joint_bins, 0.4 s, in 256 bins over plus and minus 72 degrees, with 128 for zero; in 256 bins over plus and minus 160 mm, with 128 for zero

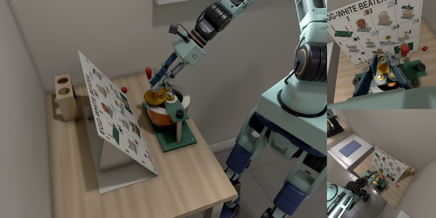R joints -41 -61 -88 138 -93 28 -146, 334 -359 211, 67 -25 -70, -36 -93 -1, 27. Torso joints 422. Base. Camera 774 192 758, -47 -55 -69, -76 65 0

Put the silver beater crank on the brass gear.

130 124 125 131 113 124 136 0 128 128 128 128
